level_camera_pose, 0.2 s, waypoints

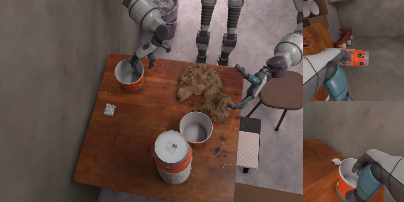R -196 1443 865, -16 95 -26, -96 -21 -18, 61, tips 21 17 153, 30 99 155, 6 99 154. L 253 1202 593, -93 -36 -1, 17 -48 86, 119, tips 21 31 142, 30 -147 143, 6 -148 143. Camera 1619, -9 91 41, 99 10 0
R451861466484595474404479482061t500500500i500500500m500500500 L563800398407464499517452586119t500500500i500500500m500500500

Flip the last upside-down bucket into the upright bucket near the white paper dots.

R451850466484595474404479482070t500495500i500504500m500504500 Li500499499m500500499
